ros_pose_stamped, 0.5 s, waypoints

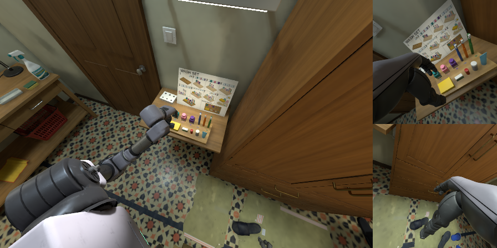R 270 -330 83, 0 0 -100, 100 0 0, 96, tips 15 -12 123, 26 105 124, 5 106 125, -16 106 122, -40 102 103. L 408 371 249, 1 1 -100, -92 -40 -1, 67, tips 15 -6 124, 24 -88 126, 5 -88 126, -11 -40 66, -27 -38 59. Base. Head 45 60. Camera 207 48 856, 35 36 -87, 71 -70 0
right_pose: {position: {x: 0.2696, y: -0.3297, z: 0.0833}, orientation: {x: -0.707, y: -0.707, z: 0.000, w: 0.000}}
right_gripper: {position: 0.0960}
right_thumb: {thumb_x: 0.0150, thumb_y: -0.0121, thumb_z: 0.1231}
right_index: {index_x: 0.0259, index_y: 0.1055, index_z: 0.1244}
right_middle: {middle_x: 0.0050, middle_y: 0.1064, middle_z: 0.1253}
right_ring: {ring_x: -0.0161, ring_y: 0.1062, ring_z: 0.1217}
right_little: {little_x: -0.0397, little_y: 0.1020, little_z: 0.1032}
left_pose: {position: {x: 0.4080, y: 0.3708, z: 0.2494}, orientation: {x: -0.837, y: 0.548, z: -0.003, w: 0.006}}
left_gripper: {position: 0.0668}
left_thumb: {thumb_x: 0.0148, thumb_y: -0.0060, thumb_z: 0.1244}
left_index: {index_x: 0.0242, index_y: -0.0878, index_z: 0.1258}
left_middle: {middle_x: 0.0050, middle_y: -0.0878, middle_z: 0.1256}
left_ring: {ring_x: -0.0113, ring_y: -0.0404, ring_z: 0.0659}
left_little: {little_x: -0.0271, little_y: -0.0376, little_z: 0.0589}
base: {forward: 0.0000, left: 0.0000, turn_left: 0.000}
head: {pan: 0.790, tilt: 1.045}

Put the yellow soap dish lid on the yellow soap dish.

right_pose: {position: {x: 0.2698, y: -0.3299, z: 0.0834}, orientation: {x: -0.711, y: -0.703, z: 0.000, w: -0.005}}
right_thumb: {thumb_x: 0.0150, thumb_y: -0.0120, thumb_z: 0.1231}
right_index: {index_x: 0.0259, index_y: 0.1054, index_z: 0.1244}
right_ring: {ring_x: -0.0161, ring_y: 0.1062, ring_z: 0.1218}
left_pose: {position: {x: 0.3995, y: 0.3597, z: 0.2630}, orientation: {x: -0.837, y: 0.548, z: 0.001, w: 0.000}}
left_gripper: {position: 0.0667}
left_thumb: {thumb_x: 0.0147, thumb_y: -0.0061, thumb_z: 0.1244}
left_index: {index_x: 0.0247, index_y: -0.0883, index_z: 0.1257}
left_middle: {middle_x: 0.0050, middle_y: -0.0884, middle_z: 0.1256}
left_ring: {ring_x: -0.0116, ring_y: -0.0409, ring_z: 0.0656}
left_little: {little_x: -0.0275, little_y: -0.0381, little_z: 0.0579}
base: {forward: -0.0002, left: -0.0003, turn_left: -0.001}
